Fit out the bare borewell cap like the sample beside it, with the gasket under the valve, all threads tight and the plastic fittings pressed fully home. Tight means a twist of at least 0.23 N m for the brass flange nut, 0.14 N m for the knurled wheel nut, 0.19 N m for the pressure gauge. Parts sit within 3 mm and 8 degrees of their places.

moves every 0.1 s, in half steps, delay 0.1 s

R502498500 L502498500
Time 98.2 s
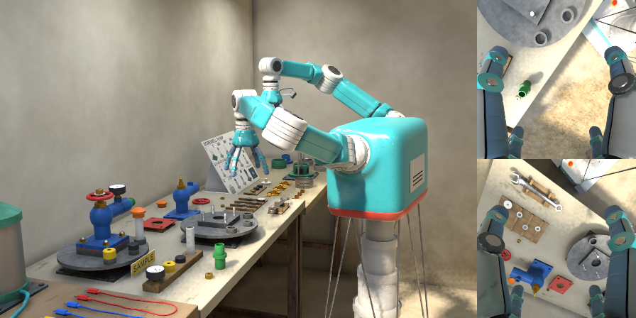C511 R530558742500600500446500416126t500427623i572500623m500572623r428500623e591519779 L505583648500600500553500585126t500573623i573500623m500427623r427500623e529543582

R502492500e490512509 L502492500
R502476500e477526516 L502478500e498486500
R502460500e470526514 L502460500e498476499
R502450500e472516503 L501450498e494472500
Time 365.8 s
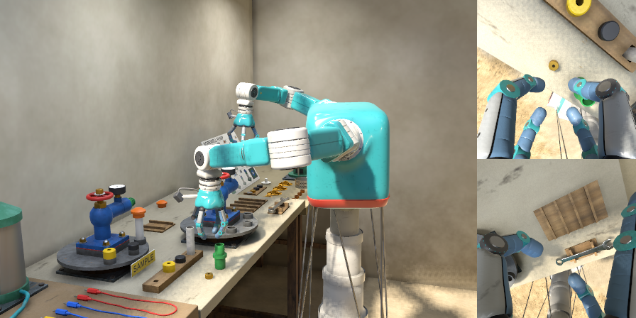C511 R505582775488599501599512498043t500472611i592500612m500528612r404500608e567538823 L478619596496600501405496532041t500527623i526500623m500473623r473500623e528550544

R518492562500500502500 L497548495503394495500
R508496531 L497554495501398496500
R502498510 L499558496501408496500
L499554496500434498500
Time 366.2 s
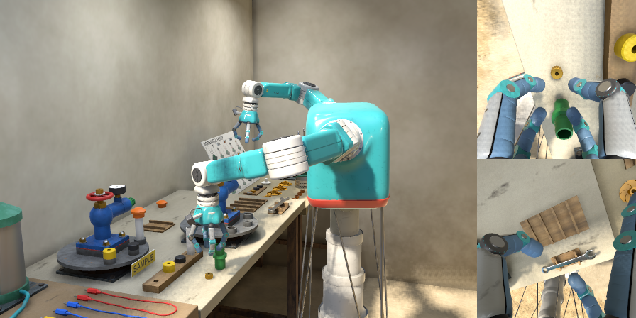C511 R508581787487599502599513499043t500472611i592500612m500528612r404500608e575537824 L478629595499600500406499466041t500527623i526500623m500473623r473500623e526555545

R502498500 L499544496500462500500
L501524498500484500500
L502508500
hold
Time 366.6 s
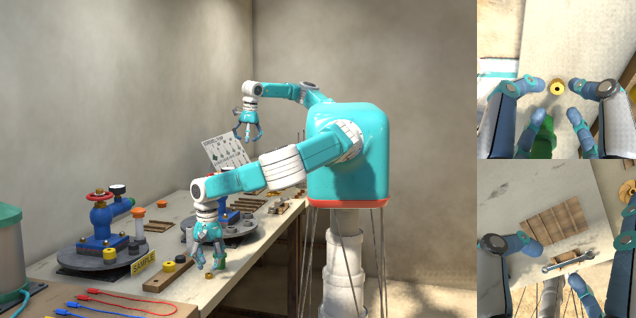C511 R507581787487599502599513499043t500472611i592500612m500528612r404500608e575537824 L477639594500600500423500436041t500527623i526500623m500473623r473500623e525560546

hold
L500518502
L501538506
L501538504
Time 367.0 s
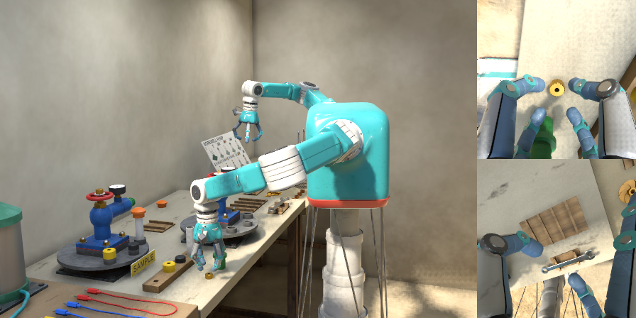C511 R508581787487599502599513498043t500472611i592500612m500528612r404500608e575537824 L477641594500600500423500436041t500527623i526500623m500473623r473500623e525562547

L500524502
L500512500
L502502500
hold
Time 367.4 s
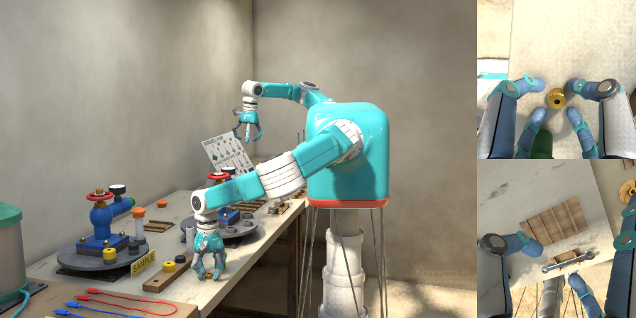C511 R508581787487599502599513498043t500472611i592500612m500528612r404500608e575537824 L477647595500600500423500437041t500527623i526500623m500473623r473500623e524565548

hold
Lt500496500i496500500m500504500r504500500
Lt500488500i488500500m500512500r512500500
Lt500488500r512500500
Lt500488500i488500500m500512500r513500500
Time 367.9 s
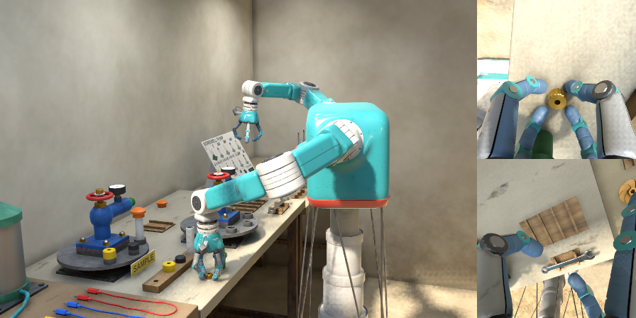C511 R508581787487599502599513498043t500472611i592500612m500528612r404500608e575537824 L477647595500600500423500437029t500520623i521500623m500478623r479500624e524565548

Lt500497499i495500498m500505498r505500498
Lt500492496i488500494m500512494r512500494
Lt500486491i480500487m500520487r520500487
Lt500483490i477500485m500523485r523500485
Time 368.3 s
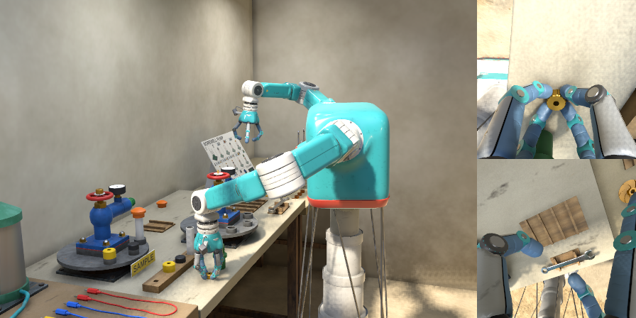C511 R507581787487599502599513498043t500472611i592500612m500528612r404500608e575537824 L477647595500600500423500437017t500515623i515500623m500485623r485500623e524565548

L500496500i478500486m500522486
L500490500t500485491i478500487m500522487r522500487
L500484500
L500476500
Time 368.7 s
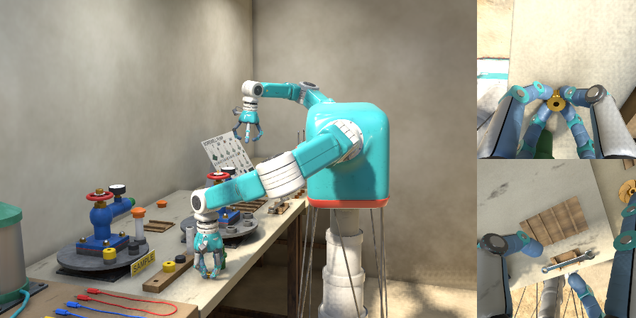C511 R507581787487599502599513498043t500472611i592500612m500528612r404500608e575537824 L477646595500600500423500437015t500514622i515500622m500485622r486500622e524565548

L500470500
L502478500
L502490500
hold
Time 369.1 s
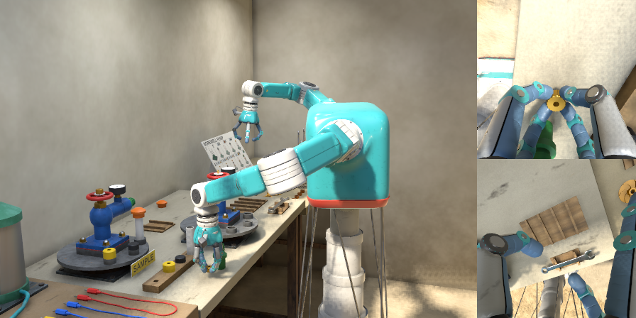C511 R508581787487599502599513498043t500472611i592500612m500528612r404500608e575537824 L477642595500600500423500437015t500514622i515500622m500485622r486500622e524563547

hold
L502470500
L502440501500498500500
L501410506500496500500
L502396516500494500500
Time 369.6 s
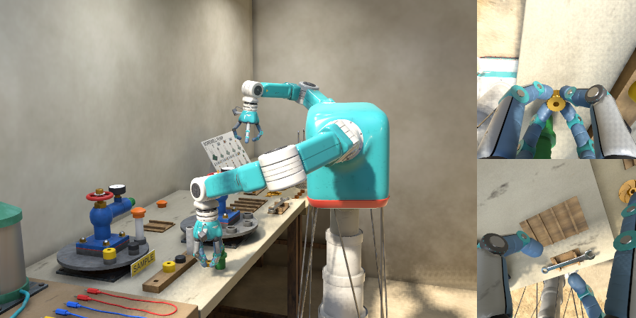C511 R507581787487599502599513498043t500472611i592500612m500528612r404500608e575537824 L477636595500600500423500436015t500514622i515500622m500485622r486500622e525560546

L503398545500492500500
L504410573500490500500e463478526
L505426596500488498500e444488541
L506438606501488498500
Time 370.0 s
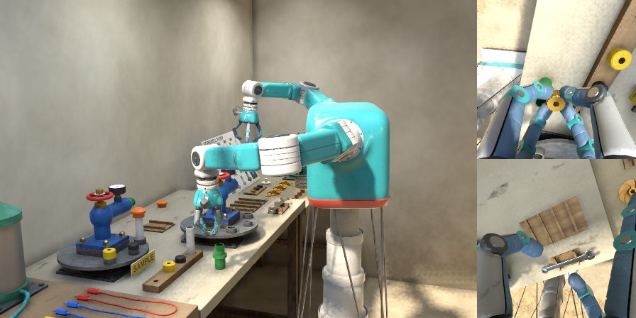C511 R508581787487599502599513498043t500472611i592500612m500528612r404500608e575536825 L478616604500600500427500432015t500514622i515500622m500485622r486500622e522552548

L507448612501488498500
L506450614500486500500
L506452616500486500500
L506454614500486500500
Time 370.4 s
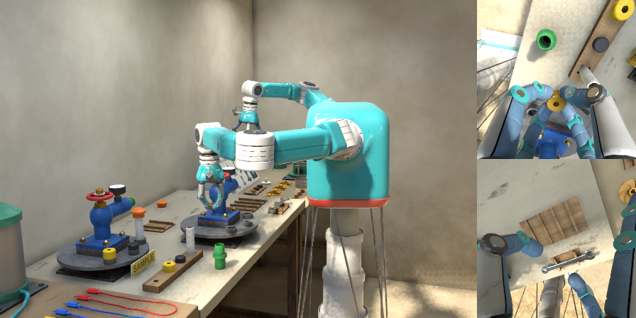C511 R507581787487599502599513498043t500472611i592500612m500528612r404500608e575536825 L478604628501600500434501425015t500514622i515500622m500485622r486500622e507552562

L506454614502486500500
L506454614502488500500
L506452616502488500500
L508454615500490500500
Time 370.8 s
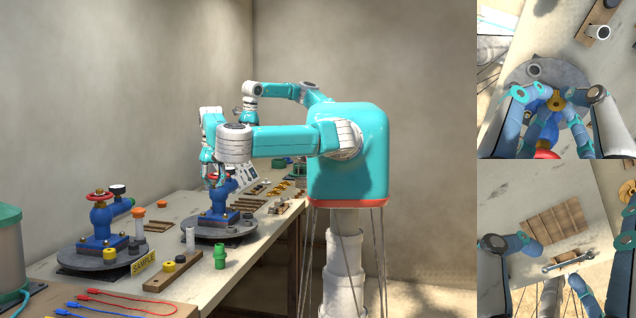C511 R507581787487599502599513498043t500472611i592500612m500528612r404500608e575536825 L479595653501600501442501419015t500514622i515500622m500485622r486500622e495550583

L508458613500492500500
L506462606500492500500
L505476585502494500500
L505490561
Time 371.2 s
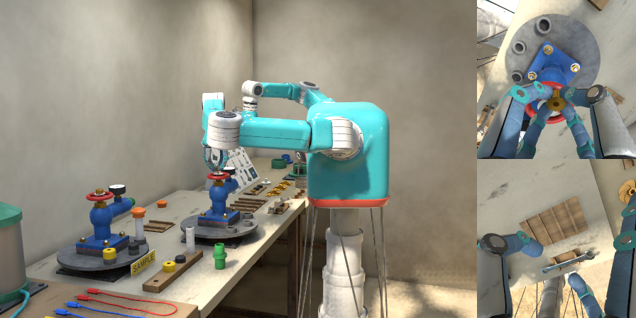C511 R507581787487599502599513498043t500472611i592500612m500528612r404500608e575536825 L480586677501600500448501415015t500514622i515500622m500485622r486500622e490545607

L503498530
L502498508
hold
hold
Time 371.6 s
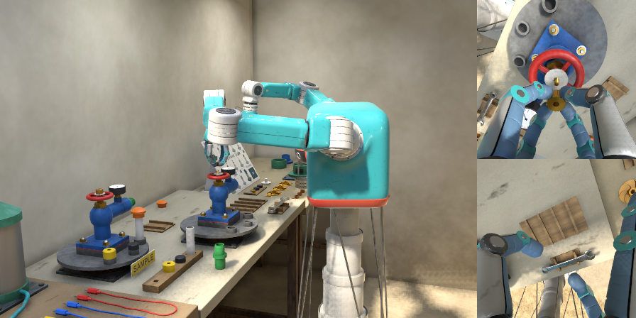C511 R507581787487599502599513498043t500472611i592500612m500528612r404500608e575536825 L480585685502600501449502414015t500514622i515500622m500485622r486500622e490544615

L504508491498500500500
L506518484
L505514486
hold
